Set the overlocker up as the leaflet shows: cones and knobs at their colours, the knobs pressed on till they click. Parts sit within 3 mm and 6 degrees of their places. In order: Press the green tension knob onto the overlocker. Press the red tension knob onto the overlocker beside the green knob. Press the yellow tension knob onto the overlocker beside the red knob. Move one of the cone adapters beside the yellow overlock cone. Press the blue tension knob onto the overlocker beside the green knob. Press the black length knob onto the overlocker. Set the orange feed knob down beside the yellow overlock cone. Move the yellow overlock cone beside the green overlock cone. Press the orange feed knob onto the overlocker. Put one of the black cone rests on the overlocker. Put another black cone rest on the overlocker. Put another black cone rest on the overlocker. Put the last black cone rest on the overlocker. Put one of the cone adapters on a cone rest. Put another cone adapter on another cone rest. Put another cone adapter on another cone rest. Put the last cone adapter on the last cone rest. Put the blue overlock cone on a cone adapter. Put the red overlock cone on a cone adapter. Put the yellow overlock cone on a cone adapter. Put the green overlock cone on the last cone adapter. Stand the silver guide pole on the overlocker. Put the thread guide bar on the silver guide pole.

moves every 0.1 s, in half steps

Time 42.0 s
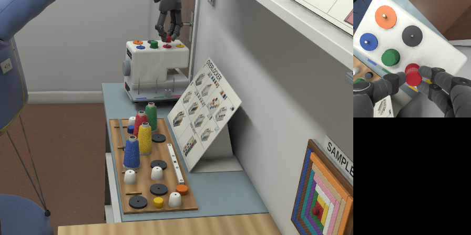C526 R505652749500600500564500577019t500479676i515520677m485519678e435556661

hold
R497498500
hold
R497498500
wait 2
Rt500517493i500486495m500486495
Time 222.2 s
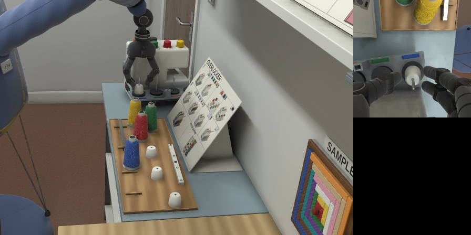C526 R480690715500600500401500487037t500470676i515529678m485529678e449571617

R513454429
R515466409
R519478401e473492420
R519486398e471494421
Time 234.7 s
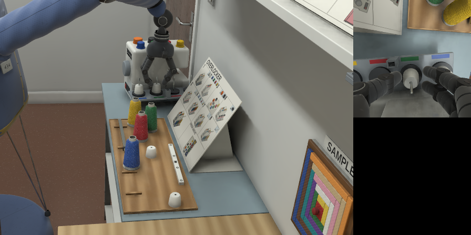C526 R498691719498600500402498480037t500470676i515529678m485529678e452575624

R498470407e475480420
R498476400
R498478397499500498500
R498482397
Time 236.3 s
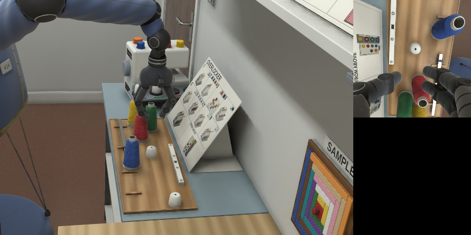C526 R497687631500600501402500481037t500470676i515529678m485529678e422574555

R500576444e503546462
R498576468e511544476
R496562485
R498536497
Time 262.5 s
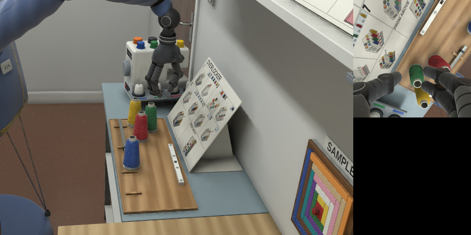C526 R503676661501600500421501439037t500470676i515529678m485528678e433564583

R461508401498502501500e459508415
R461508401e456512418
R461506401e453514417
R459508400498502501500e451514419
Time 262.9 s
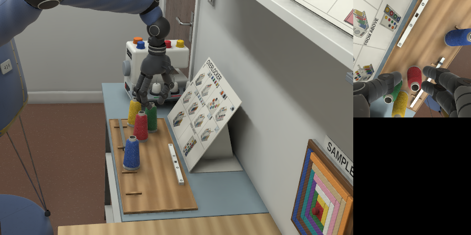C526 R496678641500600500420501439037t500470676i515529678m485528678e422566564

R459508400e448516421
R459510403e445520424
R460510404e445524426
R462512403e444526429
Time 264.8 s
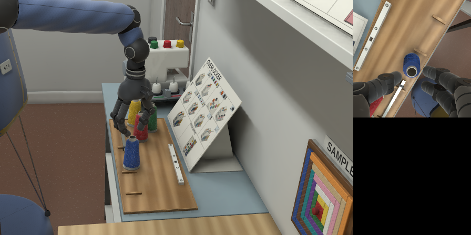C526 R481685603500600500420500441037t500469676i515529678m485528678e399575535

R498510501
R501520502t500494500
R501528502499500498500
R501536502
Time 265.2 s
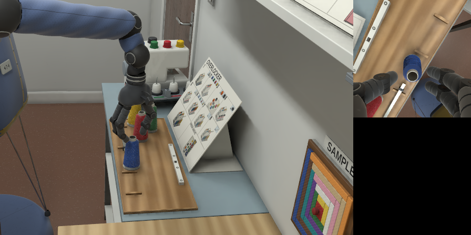C526 R481691603500600500419500441052t500462676i515536678m485536678e401577534

R498542501
R497538502e512518496
R497528502
R498512504
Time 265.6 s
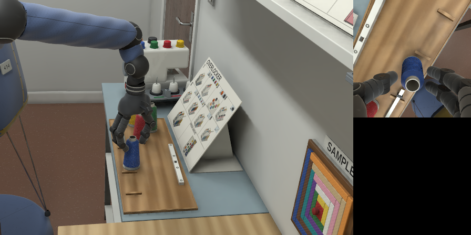C526 R481699603500600500420500441052t500462676i515536678m485536678e404581534

hold
R498496501
hold
Rt500504500i500496500m500495500
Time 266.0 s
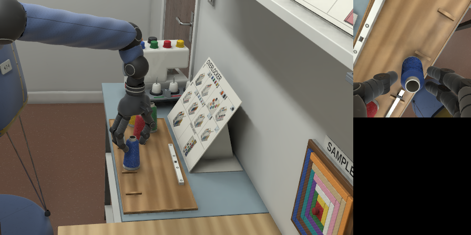C526 R481699603500600500420500441052t500462676i515536678m485536678e404581533

Rt500511500i500489500m500494500
hold
Rt500505500i500495500m500494500
Rt500501500m500498500
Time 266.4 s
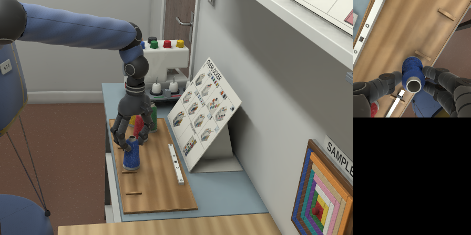C526 R481699603500600500420500441036t500471677i515528678m485529679e404581533

Rt500507498i500495498m500495498
Rt500514496i500490497m500491497
Rt500512496i500491497
Rt500512496i500490498m500491498
Rt500511496i500491497
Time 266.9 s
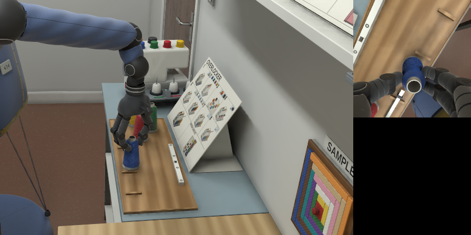C526 R481699603500600500420500441032t500473676i515526678m485529678e404581533

Ri500491498
Rt500510497i500492498m500492498
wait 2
R500494503t500509497
R500480503
R498460504
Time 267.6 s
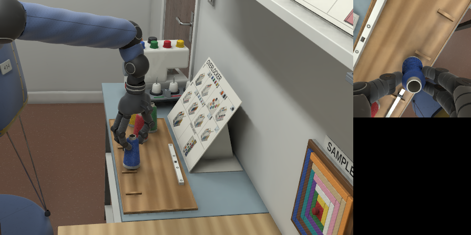C526 R482696603500600500420500441033t500473676i515527678m485529678e404581534

R496436511
R496418521t500510497e488464517
R498412540t500512496i500491497m500490497e495454532
R497414561t500513495i500489497m500489497e505452542
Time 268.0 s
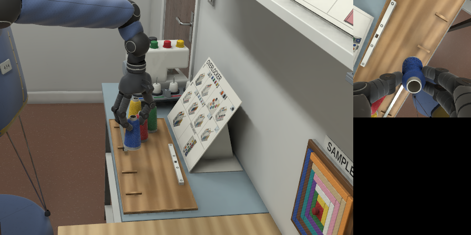C526 R481680609501600500419500441032t500473676i515526678m485529678e401573537

R496428579t500514495e516458549
R498440591t500515495i500488497m500487497e524462553
R498456598t500516495i500487496m500487496e532468556
R496466602e536474558
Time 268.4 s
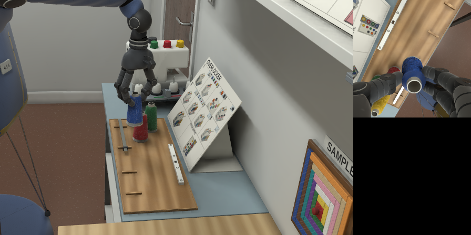C526 R481669626501600499419500441032t500473676i515526678m485528678e405563550

R494476606501502502500t500515495e539480559
R496482608m500488497e540482560
R496486608e543486561
R496488608t500514495i500488497e542488563
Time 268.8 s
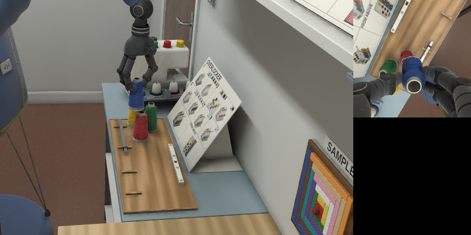C526 R481665651500600499419499441032t500473676i515526678m485528678e414558564

R496490608e541490565
R496490608i500489497e540492567
R496488608m500489497e537492570
R494488609t500513496e536494571
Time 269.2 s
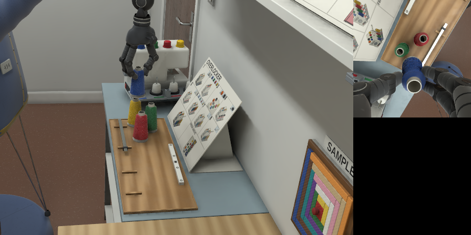C526 R480663671500600499419499441032t500473676i515526678m485528678e422554581

R494490609e535496574
R496490608e532498576
R496490608e531498578
R496492608502502499500e530500581
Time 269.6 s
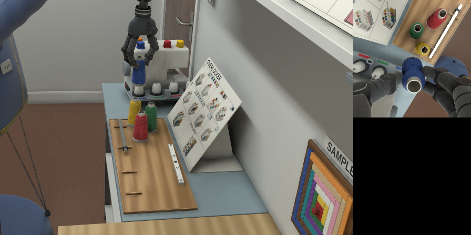C526 R480661697500600499419499442032t500473676i515526678m485528678e429553599

R496494605e527502580
R494498599e525506577
R495502581i500490497m500490497e521508562
R496506557e518510542
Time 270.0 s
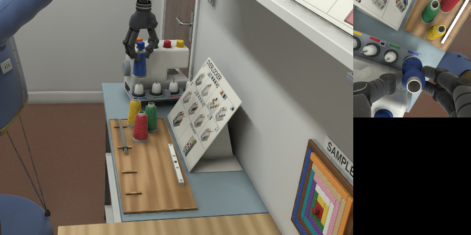C526 R480662716500600499418500442032t500473676i515526678m485528678e434553617

R498504527t500512496e512510519
Re505506503
R498498501
hold
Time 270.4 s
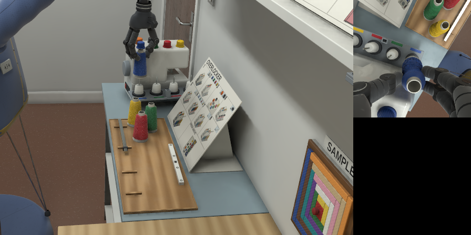C526 R480663718500600500418500442032t500473676i515526678m485528678e435553619

hold
hold
R497512502
R497528502
R497538502
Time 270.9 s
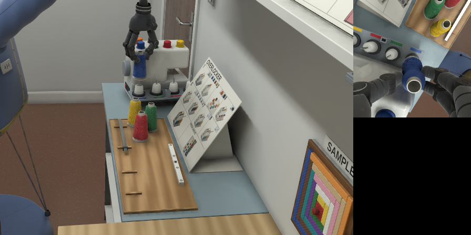C526 R479666718500600500418500442032t500473676i515526678m485528678e436555619

R497538502
R495538504
R497538502
R498538501
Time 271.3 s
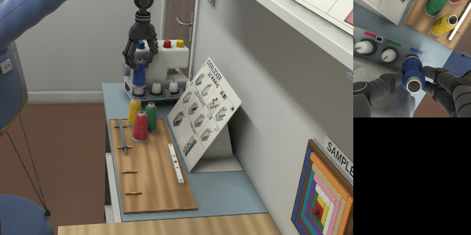C526 R479675719500600500418500442032t500473676i515526678m485528678e441560619

R498534501
R497526502e510512503
R497514502
R497504502
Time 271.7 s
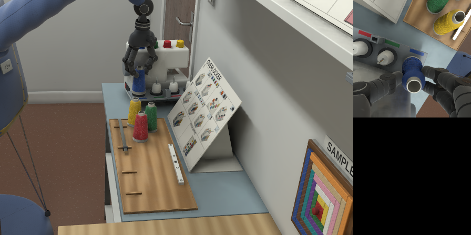C526 R479681718500600500418500442032t500473676i515526678m485528678e443562620

R498500501
hold
hold
Rt500510497i500492498m500492498
Rt500503499i500497499m500497499
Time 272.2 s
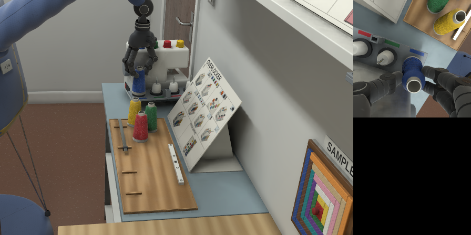C526 R479681718500600500418500442032t500473676i515526678m485528678e443563619

Rt500499500i500501500m500501500
Rt500498500i500502500m500502500
Rt500497500i500503500m500503500
Rt500496500i500504500m500504500
Rt500492500i500508500m500507500
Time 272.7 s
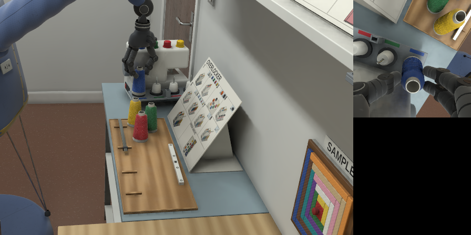C526 R479681718500600500418500442040t500469676i515529678m485532678e443563619

Rm500505500
hold
hold
hold
hold
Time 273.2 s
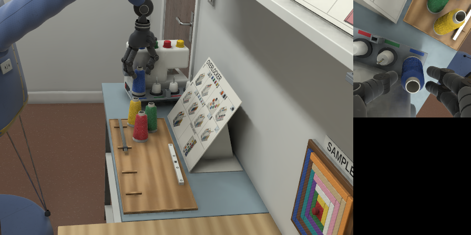C526 R479681718500600500418500442052t500462676i515536678m485537678e443563619

R498494501
R500484497
R503474488
R512474463
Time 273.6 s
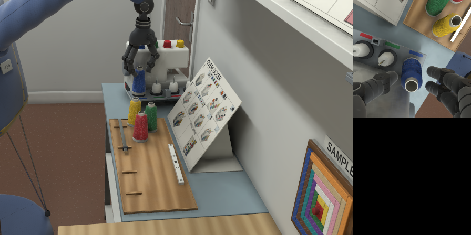C526 R480678716500600500418500442052t500462676i515536678m485537678e442561618

R520482438
R523494419
R520504408e487504429
R513508403e482504425
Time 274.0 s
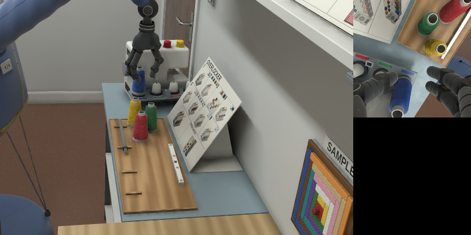C526 R484677700500600500418500442052t500462676i515536678m485537678e439561604

R507510403e481506424
R503512404e479510422
R500512403e478512423
R500514403498498501500e476514425
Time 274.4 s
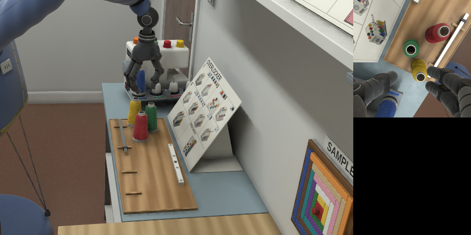C526 R486681676500600501419500442052t500462676i515536678m485537678e433563587

R500516403e475516426
R498514407e474516429
R496512414e474516434
R498508433e479512450
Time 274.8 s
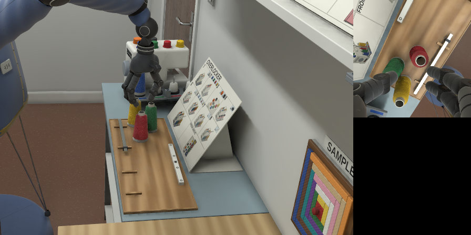C526 R485684656500600501419500441052t500462676i515536678m485537678e427566571

R499506453
R498502478
hold
hold
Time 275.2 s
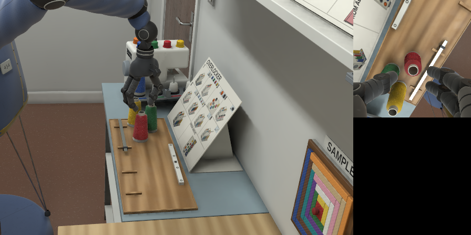C526 R485685652500600500419500441052t500462676i515536678m485537678e425567566

hold
hold
R499516496
R502536493
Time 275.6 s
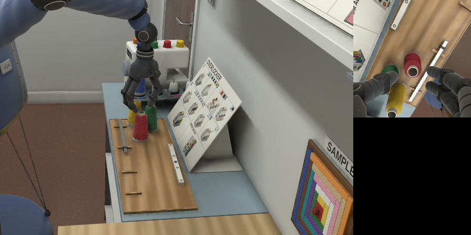C526 R485688651500600500419500442052t500462676i515536678m485537678e425567566

R502546496
R500546500
R497538502e515520496
R498528501500500497500
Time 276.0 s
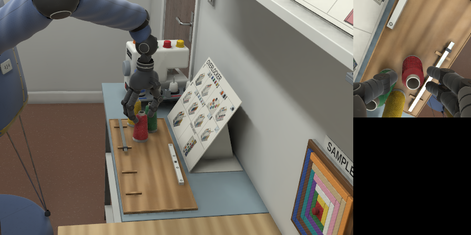C526 R486697651500600500419500442052t500462676i515536678m485537678e429572566

R497514502
hold
hold
hold
R498498501t500508500i500492500m500492500
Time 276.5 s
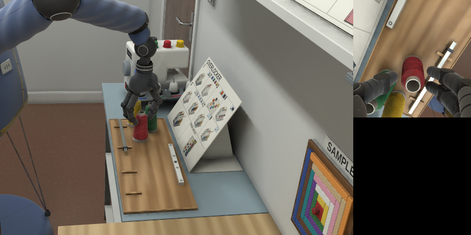C526 R486699651500600500419500441052t500462676i515536678m485537678e430573565

Rt500503500i500498500m500498500
Rt500512497i500490498m500490498
Rt500505500i500495500m500495500
hold
